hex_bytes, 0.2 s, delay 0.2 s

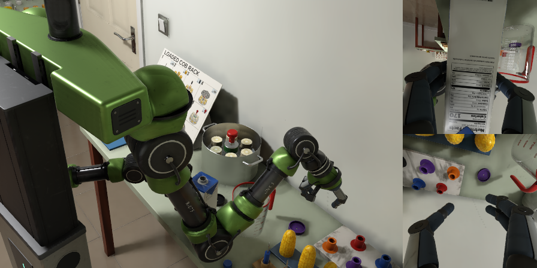R 375 836 891, 19 94 29, -83 0 55, 58, tips 0 -38 146, 12 36 147, -12 37 146. L 28 918 933, 72 34 -61, 64 0 76, 64, tips 0 43 145, 12 -38 146, -12 -38 147. Base. Camera 1902, 2 57 82, 100 -3 0

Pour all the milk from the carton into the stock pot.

80080080080080080089E80080080080080080080080080075F86577C7C08097E2A0C8007F37FE8008118038008107FE800800800
